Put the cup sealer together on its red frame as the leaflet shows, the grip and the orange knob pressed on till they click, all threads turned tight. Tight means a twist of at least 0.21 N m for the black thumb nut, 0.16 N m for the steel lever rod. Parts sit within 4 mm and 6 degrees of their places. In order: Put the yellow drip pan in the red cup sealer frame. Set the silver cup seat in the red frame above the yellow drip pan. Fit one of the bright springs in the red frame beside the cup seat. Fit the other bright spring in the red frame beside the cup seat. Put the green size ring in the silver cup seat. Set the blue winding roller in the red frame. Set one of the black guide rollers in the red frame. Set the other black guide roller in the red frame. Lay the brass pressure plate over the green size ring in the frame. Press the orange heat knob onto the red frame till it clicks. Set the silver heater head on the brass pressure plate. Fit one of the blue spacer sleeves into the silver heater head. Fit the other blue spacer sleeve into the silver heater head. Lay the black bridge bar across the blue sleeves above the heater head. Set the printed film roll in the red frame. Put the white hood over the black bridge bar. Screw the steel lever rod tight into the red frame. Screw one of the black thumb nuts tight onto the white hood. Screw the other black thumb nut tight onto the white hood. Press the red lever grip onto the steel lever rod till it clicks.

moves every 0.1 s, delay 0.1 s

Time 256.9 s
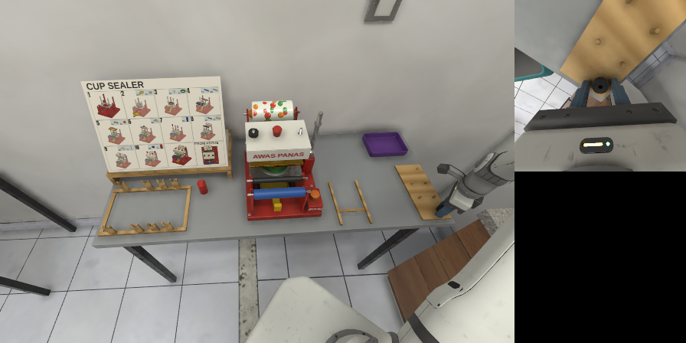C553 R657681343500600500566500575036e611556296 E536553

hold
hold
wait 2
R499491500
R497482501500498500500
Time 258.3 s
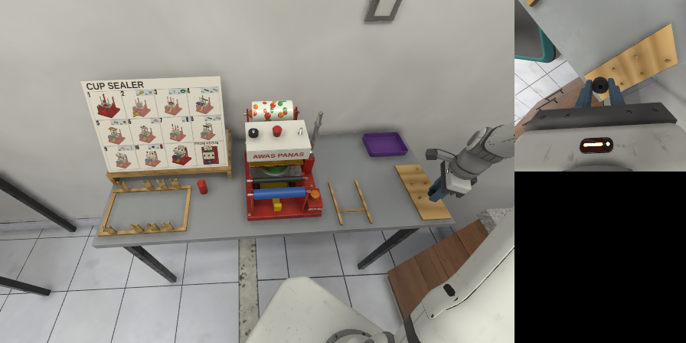C553 R641663347501600500538500593028e596540292 E536553

R460477510500480501500
R460478510500480501500
R460479510500480500500
R461479510500480500500
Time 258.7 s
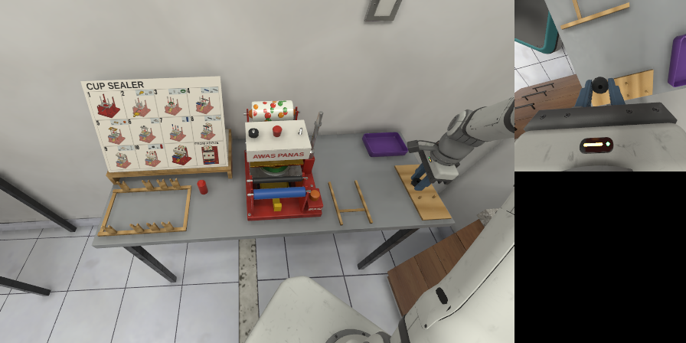C553 R622652352500600500506500600028e585533290 E536553

R461479510500480500500
R461479510500480501500
R460479510500480501500
R460479510500481500500
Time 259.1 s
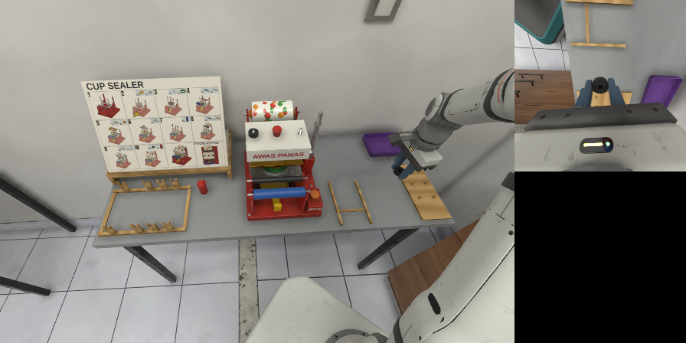C553 R606643356500600500477500597028e576528287 E536553

R460479510500481500500
R460480510500480500500
R461479510500480500500
R461479510500480500500
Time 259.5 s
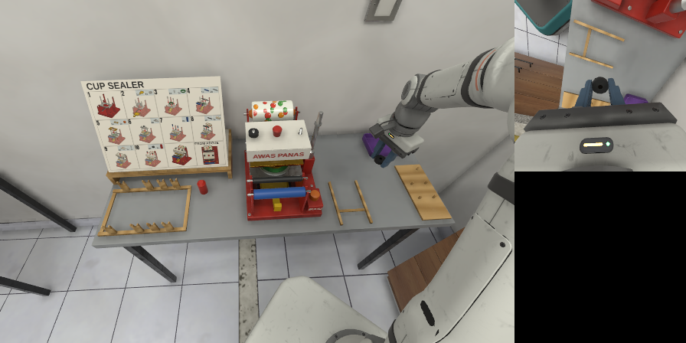C553 R591635359500600500454500589028e567525284 E536553

R460479510500480501500
R460479510500480501500
R460479510500480500500
R460479510500480500500
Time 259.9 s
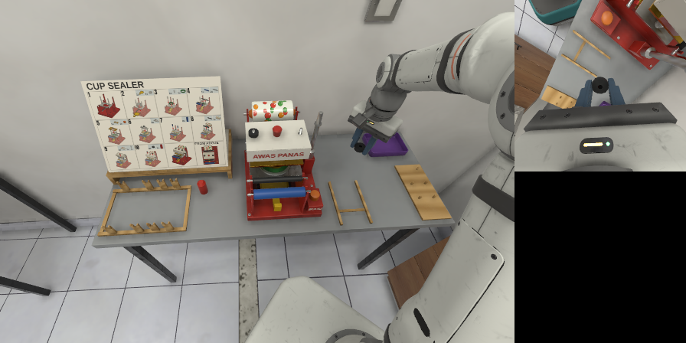C553 R575627363500600500430500571028e560523282 E536553

R460480510500480501500
R460480510500480501500
R459481510500480500500
R459482510500480500500
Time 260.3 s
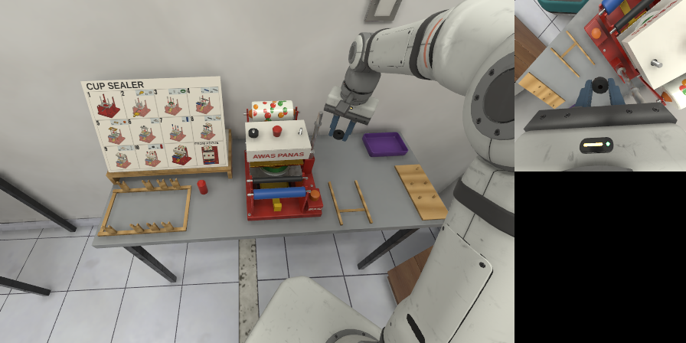C553 R556617368500600500411500545028e554523282 E536553

R459487510500480500500
R461491510500481500500
R467498508500485500500
R477504506500489500500
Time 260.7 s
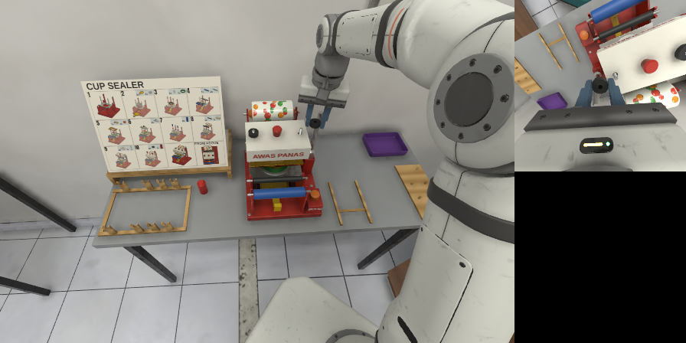C553 R539611372500600500402500518028e548524284 E536553

R489505503
hold
R500500500500500501500
hold
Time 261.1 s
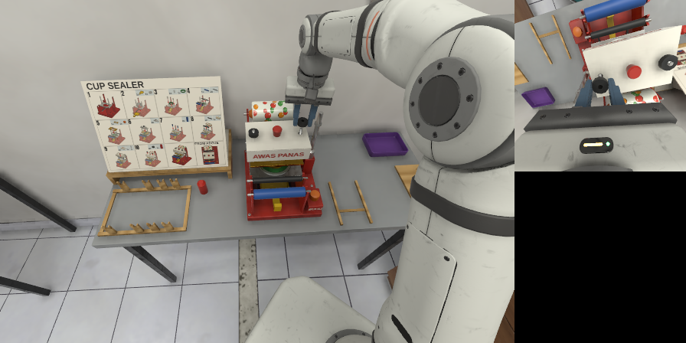C553 R533613374500600500400500508028e546525286 E536553

hold
R500504500
R500509499
R500512500
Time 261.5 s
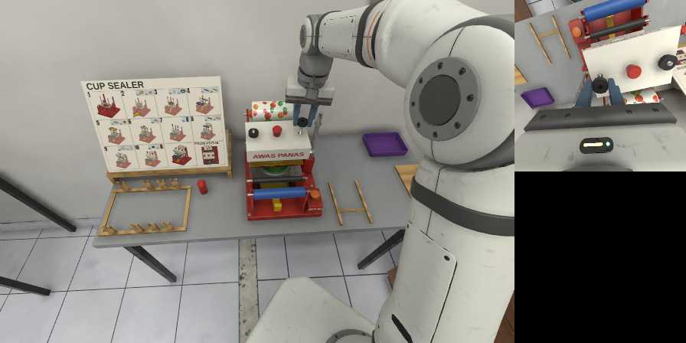C553 R533613374500600500400500508028e546525286 E536553

R500510500
R500506500
hold
R500500500
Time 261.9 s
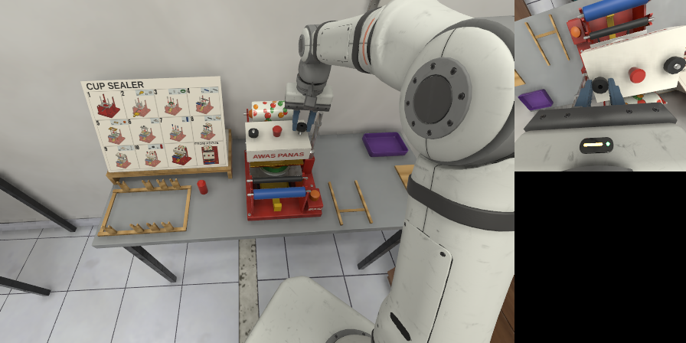C553 R533617374500600500400500508028e546526287 E536553

hold
R500501500
R500505500
R500509500500504500500
R500507500500523500500
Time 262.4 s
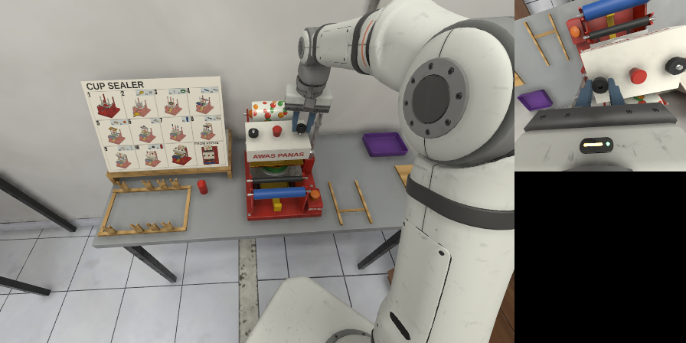C553 R533619374500600500400500508028e546526288 E536553

R500503500500544500500
R500501500500555500500
R500501500500558500500
R500501500500558501500
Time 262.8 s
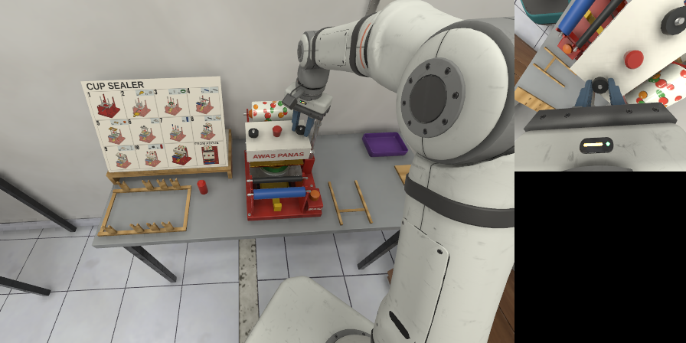C553 R533620374500600500424500564028e546526288 E536553

R500501500500558501500
R499501500500558501500
R499501500500558501500
R499501500500558501500
